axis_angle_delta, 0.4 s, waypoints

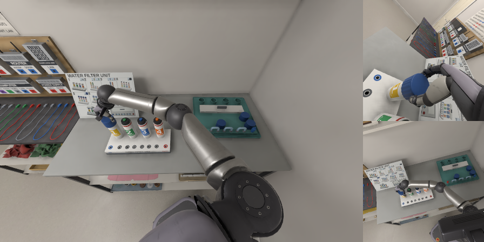R 644 85 198, -1 0 -100, 77 63 -1, 51, tips 11 8 105, 20 71 106, 6 73 106, -8 34 51. Base. Head -31 52. Camera 117 -39 675, 53 -32 -79, -51 -86 0

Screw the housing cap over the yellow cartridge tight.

position: 0.0 -0.1 0.1; rotation: 0.00 0.00 -1.00 19.4; gripper: 3.6; thumb: 0.4 1.3 -0.1; index: -0.1 -0.7 0.0; middle: -0.1 -1.0 -0.2; ring: 0.0 0.0 -0.3
base: 0.0 0.0 0.0
